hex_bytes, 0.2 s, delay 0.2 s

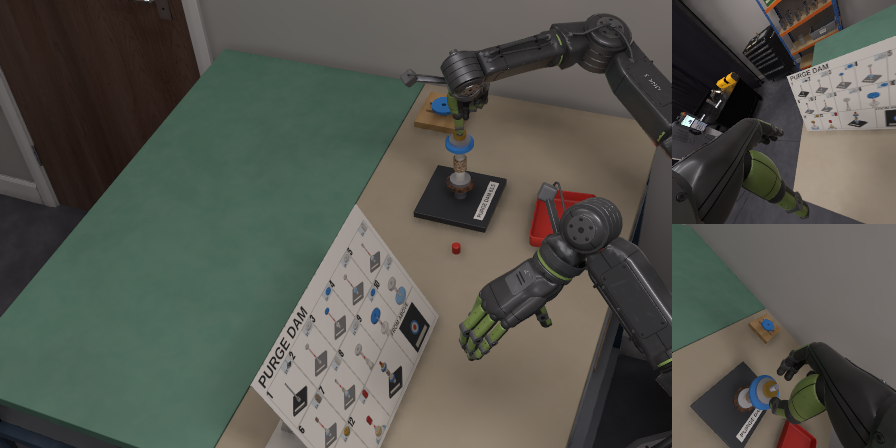R 124 1235 1509, 0 100 -1, 17 1 99, 33, tips 15 23 125, 24 71 125, 6 71 125, -10 40 66, -22 39 60. L 131 1094 860, 0 100 0, 98 0 21, 96, tips 15 12 123, 21 -106 124, 4 -106 125, -13 -107 122, -28 -104 102. Base. Camera 1459, -7 70 71, 99 10 0

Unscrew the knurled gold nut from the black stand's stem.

803803802800800800A718008008008008008008008008008008008008008008008058037FE800800800000800800800800800800800800800800800800800800800800800800
